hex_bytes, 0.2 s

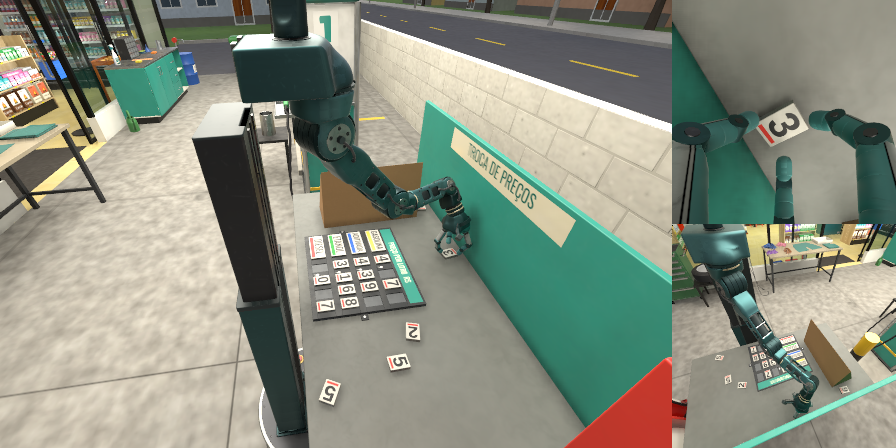R 409 786 885, 0 100 0, -74 0 67, 58, tips 0 -38 152, 32 19 152, -32 18 152. Base. Camera 819, -1 60 80, 100 2 0

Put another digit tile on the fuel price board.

8067F88B28008008009A5800800800800800800800800800800800800
